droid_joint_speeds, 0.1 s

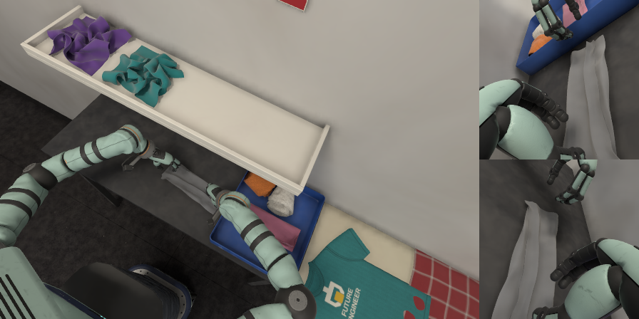R joints 87 59 -86 102 97 -41 15, 529 -94 885, 0 2 -100, 53 85 2, 34, tips 13 16 105, 17 63 106, 4 63 105. L joints 54 41 -32 94 96 -85 6, 549 110 886, 1 -3 -100, -45 89 -3, 32, tips 13 -17 104, 18 -61 105, 4 -63 105. Torso joints 215. Base. Camera 268 -220 1776, 45 11 -89, 46 -88 12

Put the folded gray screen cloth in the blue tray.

[-0.16, -0.07, 0.27, -0.30, 0.88, -0.27, -1.22, 0.60, 0.000, 0.000, 0.000, 0.000, 0.000, 0.000, 0.000, 0.000, 0.000, 0.13, -0.06, 0.08, -0.49, 0.70, -0.27, -0.98, 0.60, 0.000, 0.000, 0.000, 0.000, 0.000, 0.000, 0.000, 0.000, 0.000, 0.000, 0.000, 0.000, 0.00]
